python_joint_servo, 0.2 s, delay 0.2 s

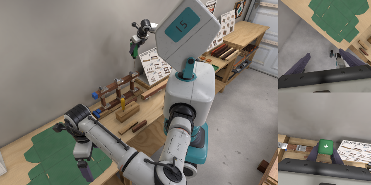R joints 121 69 -93 107 -100 99 -118, 496 -417 422, 44 -24 -86, -47 -88 0, 42. L joints 4 110 14 105 114 -101 38, 346 455 383, 0 0 -100, 33 -94 0, 128. Torso joints 381. Base. Camera 63 718 1020, 25 -72 -64, -95 -32 -1
right.servo_j([2.113, 1.209, -1.625, 1.876, -1.740, 1.722, -2.058])
right.gripper.move(0.042)
left.servo_j([0.068, 1.917, 0.236, 1.826, 1.988, -1.762, 0.666])
left.gripper.move(0.128)
torso.move(0.381)
base.move(0.000, 0.000, 0.000)

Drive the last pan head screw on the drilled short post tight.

right.servo_j([2.102, 1.217, -1.628, 1.888, -1.748, 1.712, -2.051])
right.gripper.move(0.032)
left.servo_j([0.070, 1.916, 0.234, 1.827, 1.986, -1.762, 0.665])
